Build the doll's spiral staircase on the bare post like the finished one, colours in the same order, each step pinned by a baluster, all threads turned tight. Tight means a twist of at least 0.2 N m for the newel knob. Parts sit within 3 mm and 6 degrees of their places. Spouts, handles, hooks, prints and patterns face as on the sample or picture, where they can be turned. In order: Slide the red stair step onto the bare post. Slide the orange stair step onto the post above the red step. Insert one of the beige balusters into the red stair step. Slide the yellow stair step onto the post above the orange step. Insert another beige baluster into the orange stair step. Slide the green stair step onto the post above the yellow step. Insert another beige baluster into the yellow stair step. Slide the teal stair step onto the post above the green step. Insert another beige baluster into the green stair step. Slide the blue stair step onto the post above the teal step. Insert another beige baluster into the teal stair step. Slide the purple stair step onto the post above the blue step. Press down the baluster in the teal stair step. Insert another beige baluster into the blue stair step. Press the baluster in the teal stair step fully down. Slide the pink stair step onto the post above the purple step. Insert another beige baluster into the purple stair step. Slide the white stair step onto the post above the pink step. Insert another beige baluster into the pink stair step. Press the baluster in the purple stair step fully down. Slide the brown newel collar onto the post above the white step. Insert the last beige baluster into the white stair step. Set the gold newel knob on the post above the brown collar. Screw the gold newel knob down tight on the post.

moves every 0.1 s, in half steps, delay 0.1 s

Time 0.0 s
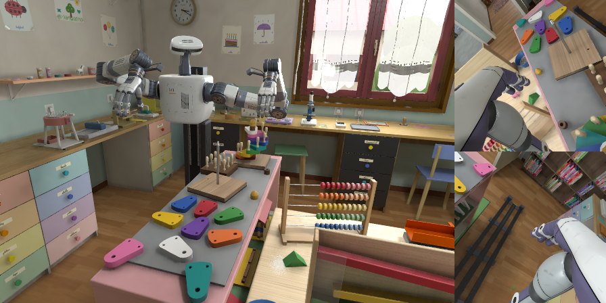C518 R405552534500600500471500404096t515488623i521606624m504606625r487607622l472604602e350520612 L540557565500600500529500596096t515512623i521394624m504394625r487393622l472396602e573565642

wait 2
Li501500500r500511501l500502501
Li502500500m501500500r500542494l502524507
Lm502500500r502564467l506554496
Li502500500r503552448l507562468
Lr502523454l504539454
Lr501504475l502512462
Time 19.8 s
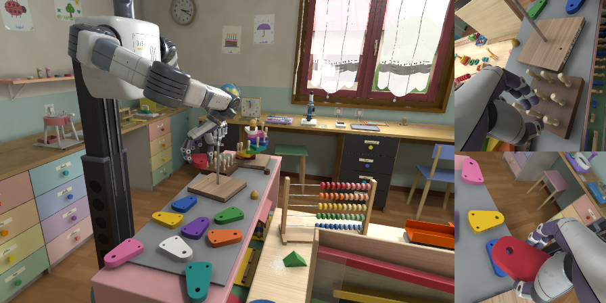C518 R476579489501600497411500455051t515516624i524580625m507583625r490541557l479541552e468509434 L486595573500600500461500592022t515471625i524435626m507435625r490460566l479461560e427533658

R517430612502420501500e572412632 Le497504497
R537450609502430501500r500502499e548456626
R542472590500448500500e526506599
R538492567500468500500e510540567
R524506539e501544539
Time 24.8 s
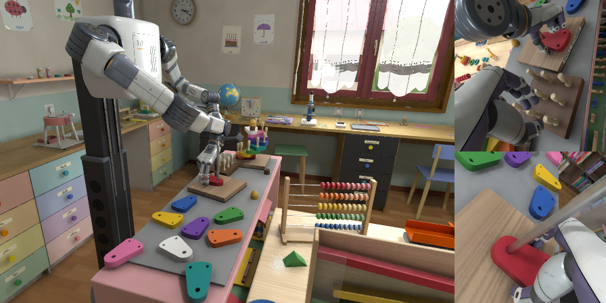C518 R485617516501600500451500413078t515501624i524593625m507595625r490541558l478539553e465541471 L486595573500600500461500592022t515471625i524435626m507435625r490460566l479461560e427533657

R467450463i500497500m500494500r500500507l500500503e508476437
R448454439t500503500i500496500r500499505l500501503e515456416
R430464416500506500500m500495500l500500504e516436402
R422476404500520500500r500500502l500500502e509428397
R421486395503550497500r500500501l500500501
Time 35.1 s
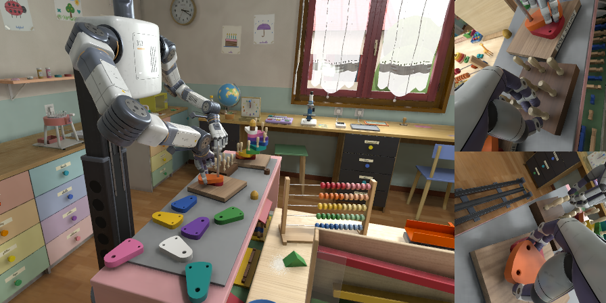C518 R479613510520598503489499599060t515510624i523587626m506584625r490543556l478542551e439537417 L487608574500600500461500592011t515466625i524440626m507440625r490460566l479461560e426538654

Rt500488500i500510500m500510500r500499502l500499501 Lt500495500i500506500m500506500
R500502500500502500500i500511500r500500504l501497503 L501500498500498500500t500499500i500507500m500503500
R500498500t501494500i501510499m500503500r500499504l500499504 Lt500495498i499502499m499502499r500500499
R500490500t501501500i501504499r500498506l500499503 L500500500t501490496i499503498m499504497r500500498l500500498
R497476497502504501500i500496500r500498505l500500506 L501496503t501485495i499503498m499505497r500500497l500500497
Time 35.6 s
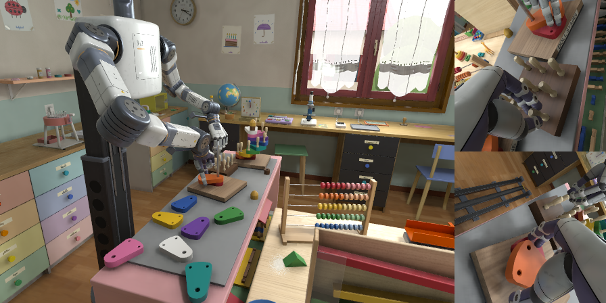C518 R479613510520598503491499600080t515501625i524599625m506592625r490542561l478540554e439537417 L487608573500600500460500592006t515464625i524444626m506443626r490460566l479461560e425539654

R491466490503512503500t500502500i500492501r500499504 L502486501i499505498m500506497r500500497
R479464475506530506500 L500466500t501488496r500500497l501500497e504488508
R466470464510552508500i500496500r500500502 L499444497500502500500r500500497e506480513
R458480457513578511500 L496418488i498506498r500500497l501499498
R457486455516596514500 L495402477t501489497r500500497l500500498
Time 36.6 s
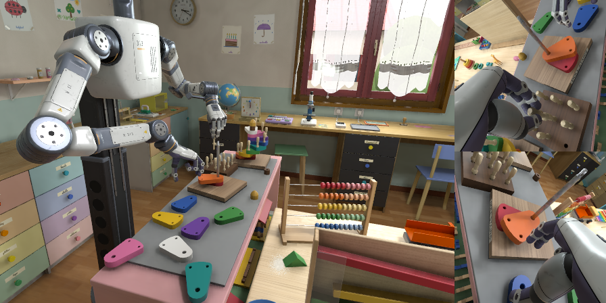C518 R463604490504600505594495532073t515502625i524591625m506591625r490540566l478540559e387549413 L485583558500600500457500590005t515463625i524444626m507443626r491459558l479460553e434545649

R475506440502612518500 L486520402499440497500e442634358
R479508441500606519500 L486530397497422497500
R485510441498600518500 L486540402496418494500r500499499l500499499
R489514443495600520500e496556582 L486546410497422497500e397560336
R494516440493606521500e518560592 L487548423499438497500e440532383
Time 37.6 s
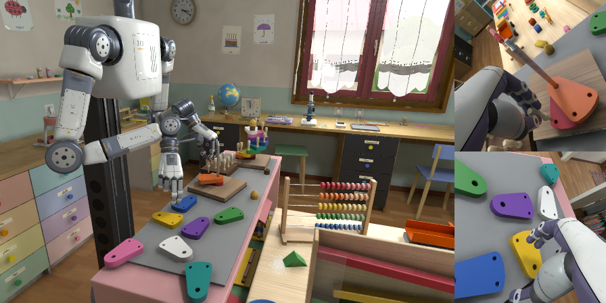C518 R458609462486599508521511403073t515502625i524591625m506591625r490540566l478540559e383572452 L481597525505600498405505530004t515463624i523444626m507443626r490457556l478459551e413574601

R505516457490570516500e537532698 L499502497500500500500e506500502
R502522452487576519500e572514685
R503530456488564517500e576500614 L501502503
R505532462492542512500e559498542
R504528470495522507500e533500503
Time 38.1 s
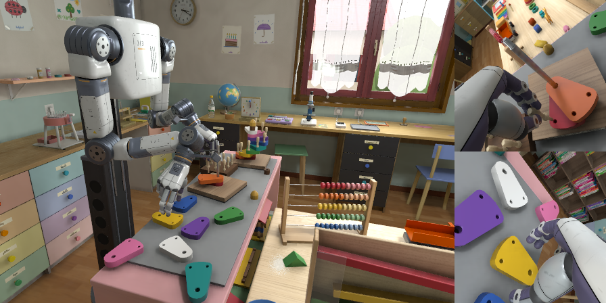C518 R458614451478597509465501406073t515503625i524591625m506591625r490540566l478540559e396576485 L481597525505600498405505530004t515463624i523444626m507443626r490457556l478459551e414574601

R503518486497508501500e512500491
hold
hold
hold
R500500500
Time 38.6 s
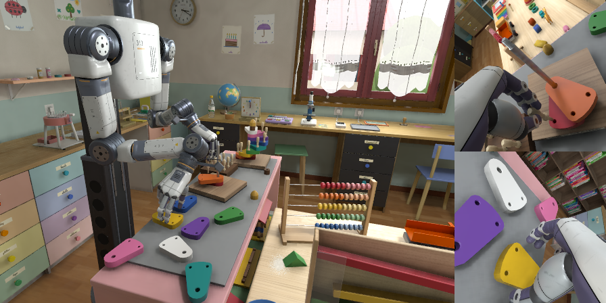C518 R459617449478597509462500408073t515503625i524591625m506591625r490540566l478540559e397576484 L481597525505600498405505530004t515463624i523444626m507443626r490457556l478459551e414574601

hold
R499502497
R500506500e499502491 L500502500502500501500e514502503
R500516500e498502482 L501506498503500503500e520502503
R502528501e496502475 L503510499503500503500e517502500
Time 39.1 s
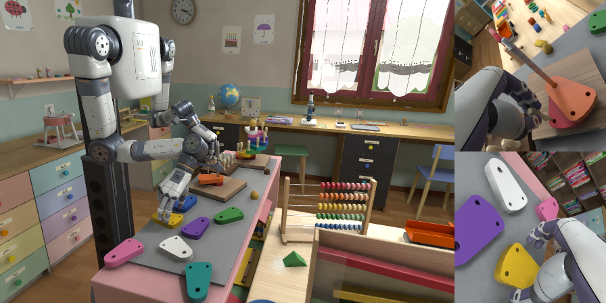C518 R458618449478597509462500408073t515502625i524591625m506591625r490540566l478540559e397576483 L481598525504600499405504530004t515463624i523444626m507443626r490457556l478459551e416574602

R501532498e495502473 L501514498503500503500
R501524498e495502477 L499516497
R498514499e497500484 L498518499
L499522502
R499502502 L499524502
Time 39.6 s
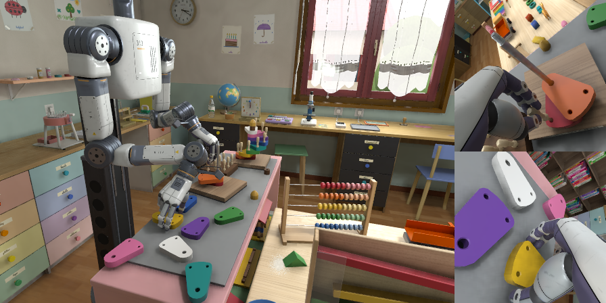C518 R458623448478597509462500407073t515502625i524591625m506591625r490540566l478540559e396576478 L481602525503600501405502530004t515463624i523445625m507443625r490457556l478459551e416574602

L500520500
L500512500
R500502500502500501500i500499500
Lt500491497m499507497
hold
Ri500498500
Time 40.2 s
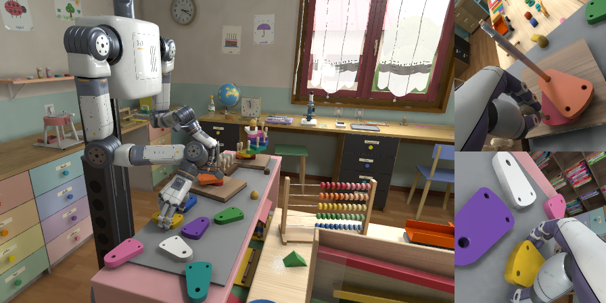C518 R459623448478597509462500407074t515503625i524592625m506591625r490540566l478540559e396576478 L481604525503600501405502530000t515461624i523447625m506444625r490457556l478459551e416574603

Rt500504500i500494500m500495500 Lt500493498i500502499m500505498
Lt500497499i500501499m500502499
Rt500504500i500493501m500495500 Lt500501500i500499500m500499500
R500502500502498501500t500504500i500493501m500495500 L500500500500502500500t500503500i500497500m500497500
Rt500504500i500494500m500495500 L500498500t500505500i500494501m500495500
R499502502t500504500i500495500m500495500 L500478500t500510500i501489500m500491500r500501502l500501503
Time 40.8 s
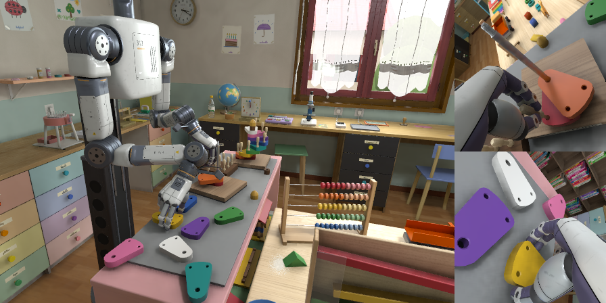C518 R458623448477597509463500407064t515508625i523589626m506584625r490540566l478540559e396576478 L481604525503600501405502531005t515463624i523445625m506442625r490457556l478459551e416573603

R499502502503498499500t500504500m500498500 L501456498t500508500i500491500r500502506
Rt500499500i500495500m501500500 L508444496499500502500t500505500i500494500m500496500r500502504l501502506
L514446497r500502506e540508484
L525470494499500504500r500501505l500500503e559506496
R501498503502498501500i500495500 L532498494501500504500r500501505l500500502e554504498
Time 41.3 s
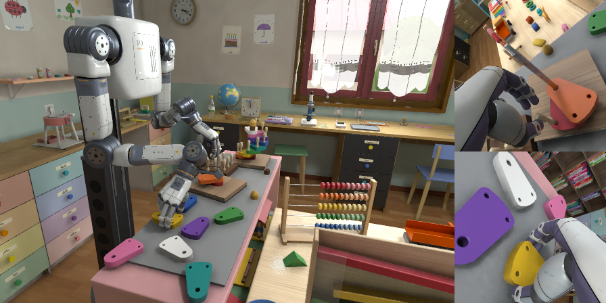C518 R458623448478597509463500407062t515507625i523586625m507583626r490540566l478540559e396577478 L483593524502600500405502531022t515471624i523435625m506434625r490459562l479461557e423575600

R503478503503490499500i500494500 L525518496r500500502l500500502e525500501
R502452505506480496500t500505500i500498500m499497499e485500501 L507526498r500500501
R502436507510458491500t501520499i500494500m499491498r500500498l501500498e465498492 L494536500e475498506
R503432514515434488500t502533495i499487499m499485497r500500497e445496470 L489542502t500500501e468498507
R506434519519412483500t502535493i499483498m500485496l501500497e427492444 L493542502
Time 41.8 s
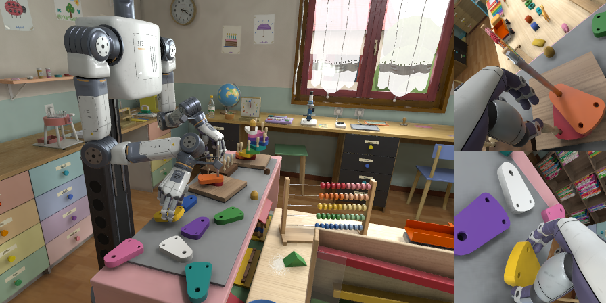C518 R459613450480597509484506401056t515511625i524584625m506579625r490540565l479540558e389576475 L486598523500600500405500531019t516469623i523435625m506434625r490460566l478461559e423575600

R511436523519400481500t503535492i498478497m500484496r500500497e420486427 L498534499t499505502
R515440529518392479500i498477497m500483496r500500497l501500498e423478413 L503530503t498507502
R516442531518390479500l500500498e433468404 L502532507t498509502
R517444536516392480500r500500497l500500498e444460395 L501536509t498510503
R521446537514392479500e460452386 L498538506t497512503
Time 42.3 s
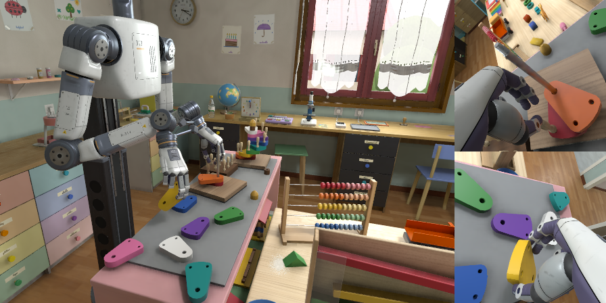C518 R461598457487599510569516430055t515512625i524584625m506579625r490540561l479540555e372570452 L486600523500600499405500531016t517465622i523435625m506434625r490460566l478461559e423575601

R524448540514390479500r500501497l500501498 L498534506t497513503
R524450540512390479500 L498528506t496515504
R525452543510390478500 L500508506t496516504
R526454546508390477500r500501498l500501498 L499486508502502501500t496517504
R526454546508390477500e562442405 L501470515501516498500t497514502
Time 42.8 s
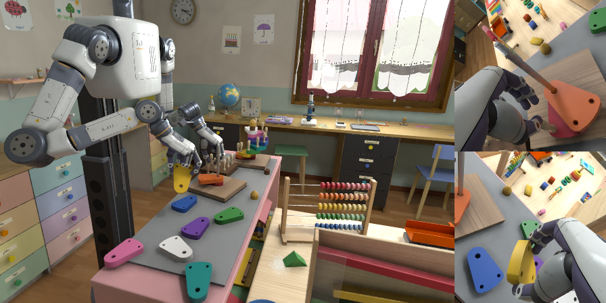C518 R466585468496599510598502520055t515512625i524584625m506579625r490541558l478541553e373555422 L485600523499600500405499531024t514473625i523435625m506434625r490460566l478461559e423575600

R526456547506390477500e580458431 L504458525501534498500t500500499
R525458549502392477500t504535492r499501499e598478459 L506470549501560498500t502492498
R527460550500392477500e612496483 L509486569500582500500t502491498
R530464553497390478500e628508504 L510506584499598502500t502494499
R531466556495390477500e637510520 L512518585499600502500t501497500
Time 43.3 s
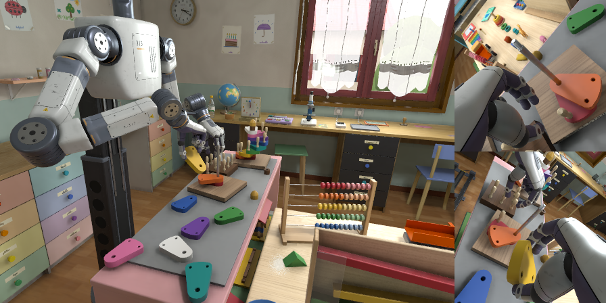C518 R472574480505599512538487592055t515511625i524584625m506579625r490542556l478542551e399550413 L486594534500600501429499571024t514474624i523435625m506434625r490460566l478461559e438563628

R529468555494390476500 L511526576497584501500
R527472556491392478500 L509526558497560501500
R527478556490406480500 L505522534497532501500
R526482558492422482500 L503514516
R522492550495448490500
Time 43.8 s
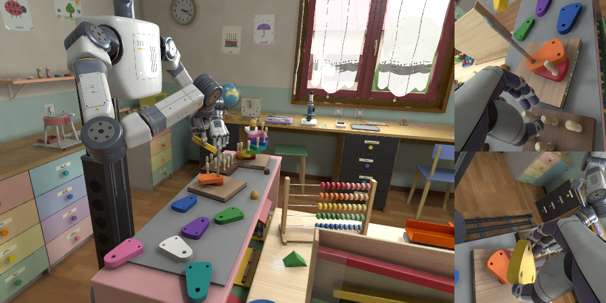C518 R480568495513598513448496585055t515511625i524584625m506579625r490542556l478542551e433549425 L488599549500600500477500597022t515472624i523435625m506434625r490460566l478461559e450544646

R518504538498472495500 L499502502500500500500
R512510521499490497500
R503510510
R501506503
Rt501530493m500499500r500501500
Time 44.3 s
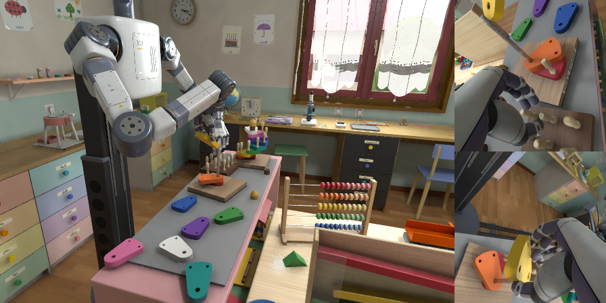C518 R482568502515598513433500574044t517515624i524585626m506563621r490542556l478542551e439549430 L488600549500600500478500597022t515472624i523435625m506434625r490460566l478461559e450544646

hold
hold
hold
hold
R501500503
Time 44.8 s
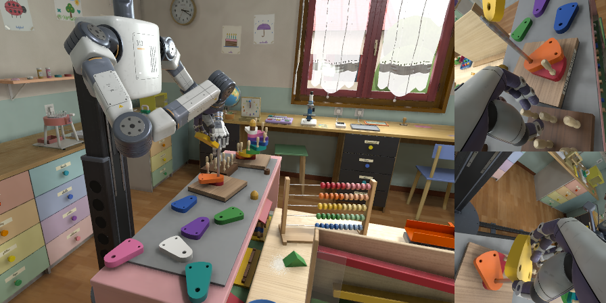C518 R483568502515598513433500574043t516516624i524585626m506563621r490543556l478542551e439549430 L488600549500600500478500597022t515472624i523435625m506434625r490460566l478461559e450544646

R504492501499500502500 L501498498
R523472495492500510500e539466499 L500486489500492500500
R545456488485500518500e572432496 L497476473500482500500
R559452485482502519500t505528493i497475496e582412497 L491478448500462500500
R556462486485502518500e571416502 L488486428500442500500
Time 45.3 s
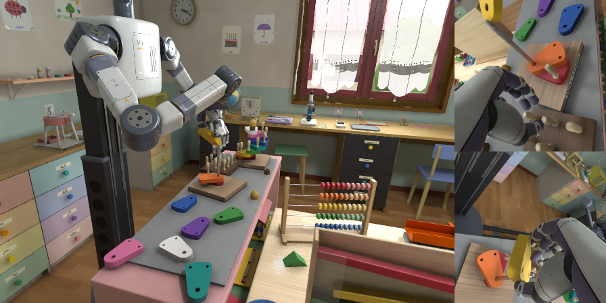C518 R488562501507600507433500574043t514516624i524585626m506563622r490543556l478542551e451537430 L488597546500600500469500595022t515472624i523435625m506434625r490460566l478461559e448550642

R538478488490500511500e544444503 L486494414500430500500
R517494493496500505500 L486500410500426500500
L487506423500442500500
L491510443501460498500
R500500500 L496512471503480499500
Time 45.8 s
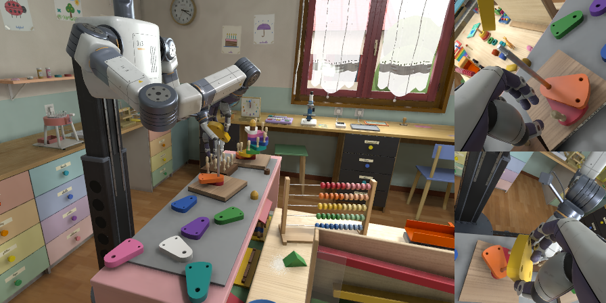C518 R494559499500600501433499574043t514517624i523586625m506563622r490543556l478542551e457530430 L485596525500600500424500565022t515472624i523435625m506434625r490460566l478461559e433571612

L498508489
L501504498500500500500
hold
hold
hold
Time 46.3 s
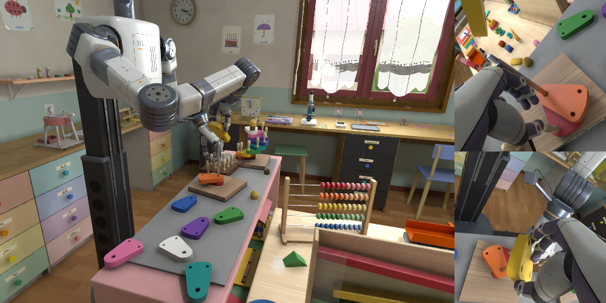C518 R495559499500600501433500574043t514517624i523586625m506563622r490543556l478542551e457530430 L485598523500600500420500560022t515472624i523435625m506434625r490460566l478461559e432572610

Rt506527494 L499516502
L501528504
R499500497 L501524504
R498502493 L501516504
R497510486499504496500 L500520500
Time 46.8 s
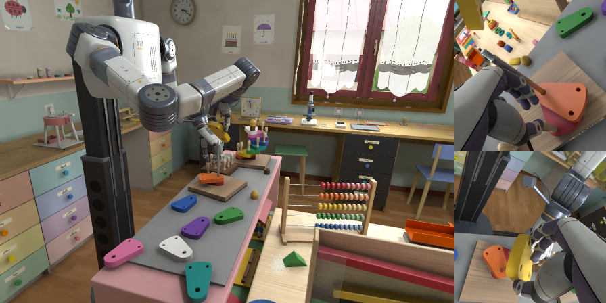C518 R494559499500600501433500574043t516516624i523586625m506563622r490543556l478542551e456530430 L485600523500600500420500561021t516470624i523435625m506434625r490460566l478461559e431572611

R494518481501506492500 L501524498
R490532473503512486500 L502526501
R489546466505518480500 L502528505t499503501
R483562460508526471500 L501528504
R479574457511532464500 L499528504t499504501
